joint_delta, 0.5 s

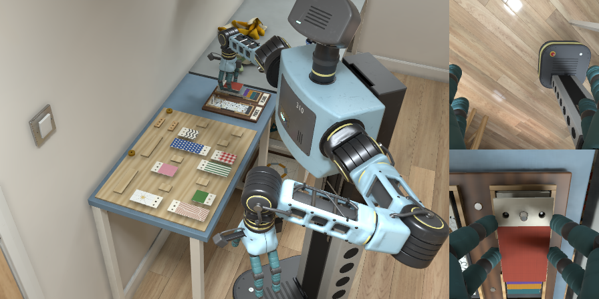R joints -35 38 73 60 44 -86 57, 23 -722 49, -1 0 -100, -66 -75 1, 45, tips 19 -31 131, 19 31 131, -19 31 131, -19 -31 131. L joints 151 79 -131 113 107 -105 122, 383 369 397, 0 0 -100, 0 -100 0, 112, tips 19 66 131, 19 -66 131, -19 -66 131, -19 66 131. Torso joints 789. Base. Camera 676 936 1288, -27 -69 -67, -94 35 2

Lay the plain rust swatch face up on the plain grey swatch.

R513503488473495522492505t500497500i500504500m500503500r500497500 B500500500
